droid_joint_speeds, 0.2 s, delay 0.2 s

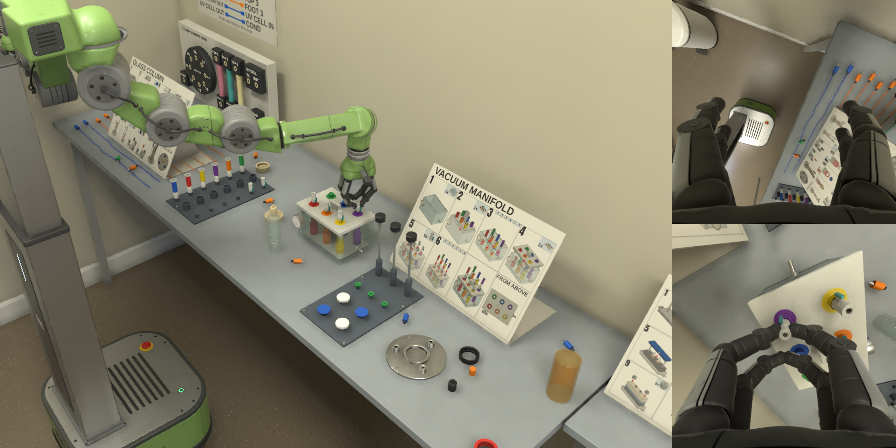R joints 24 46 16 31 148 114 -41, 629 -418 146, 4 7 -100, -94 35 -1, 5, tips 18 -9 144, 18 12 145, -18 5 144, -18 -4 144. L joints 85 10 77 29 113 156 -133, 119 688 284, 0 -1 -100, 95 32 0, 126, tips 18 74 147, 18 -74 147, -18 -74 147, -18 74 147. Torso joints 791. Base. Camera -418 -1652 1204, 51 64 -58, 78 -62 0

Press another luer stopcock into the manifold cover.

[0.00, 0.06, -0.07, -0.04, 0.04, -0.07, 0.03, 1.00, 0.000, 0.000, 0.000, 0.000, 0.000, 0.000, 0.000, 0.000, 0.000, 0.000, 0.000, 0.000, -0.01, -0.01, 0.01, 0.00, -0.01, 0.01, 0.00, 0.00, 0.000, 0.000, 0.000, 0.000, 0.000, 0.000, 0.000, 0.000, 0.000, 0.000, 0.000, 0.000, 0.000, 0.000, 0.000, 0.00]
